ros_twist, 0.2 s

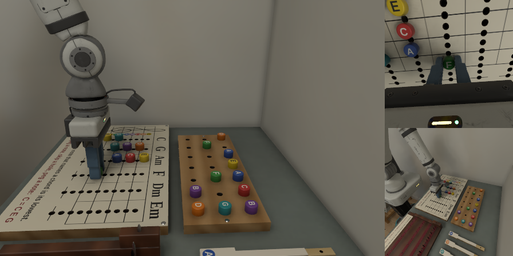R 421 78 14, 0 0 -100, 0 -100 0, 21. Camera 571 -434 305, 8 93 -37, 100 -7 2

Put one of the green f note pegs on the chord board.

twist: {linear: {x: 0.001, y: 0.000, z: 0.009}, angular: {x: 0.00, y: 0.00, z: 0.00}}
gripper: {position: 0.012}
